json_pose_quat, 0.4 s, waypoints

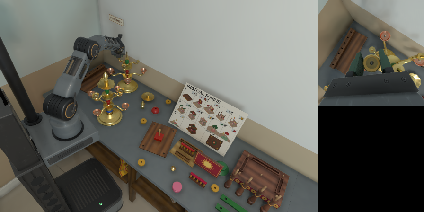R 622 393 1045, 35 56 -75, 85 -53 0, 40. Base. Camera -87 -790 1879, 51 50 -70, 76 -64 9
{"arm": {"position": [0.622, 0.393, 1.045], "rotation": [0.174, -0.818, -0.453, -0.310], "gripper": 0.040}, "base": [0.000, 0.000, 0.000]}

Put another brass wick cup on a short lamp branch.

{"arm": {"position": [0.626, 0.397, 1.043], "rotation": [0.172, -0.818, -0.450, -0.313], "gripper": 0.036}}
